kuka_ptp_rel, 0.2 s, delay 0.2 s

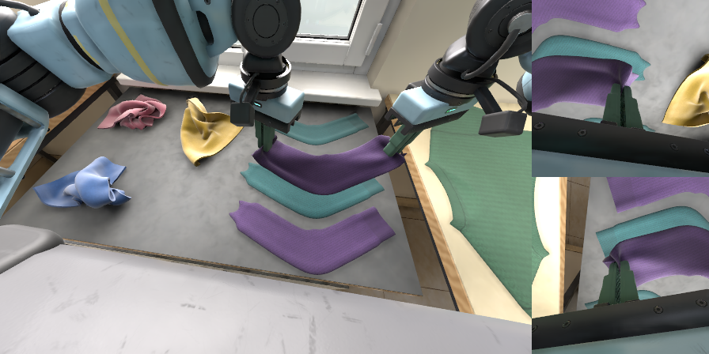R joints 131 45 -80 108 -83 101 -144, 502 -207 322, 0 0 -100, -47 88 0, 3. L joints 133 21 -83 102 98 -98 57, 481 50 318, 0 1 -100, 41 91 1, 3. Torso joints 256. Base. Head 9 57. Camera 227 10 589, 53 8 -84, 15 -99 0

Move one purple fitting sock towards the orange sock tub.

R: PTP_REL {A1 -0.83, A2 0.92, A3 0.28, A4 2.88, A5 0.14, A6 -0.34, A7 1.91}
R: GRIP(0.3)
L: PTP_REL {A1 -0.63, A2 0.51, A3 -0.04, A4 2.87, A5 0.17, A6 0.68, A7 2.78}
L: GRIP(0.6)
SET_torso({t1 4.8})
